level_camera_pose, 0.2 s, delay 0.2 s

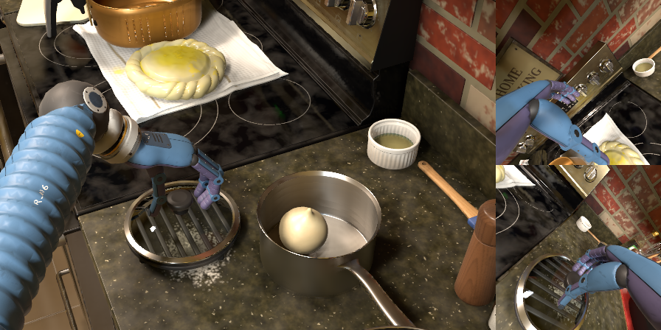R -122 703 739, 8 100 3, 94 -9 33, 59, tips 15 5 143, 23 78 142, 6 79 142, -10 79 138. L -35 446 1111, 0 100 0, -91 0 -41, 116, tips 15 27 139, 23 -111 142, 6 -111 142, -10 -112 137. Camera 1688, -1 65 76, 100 2 0
R469676435508600503594491533059t500500500i500500500m500500500r500500500 L491612528500600500409500459116t500500500i500500500m500500500r500500500

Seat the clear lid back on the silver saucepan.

R469676435508600503594491533043t500508501i500492500m500492500r500492500
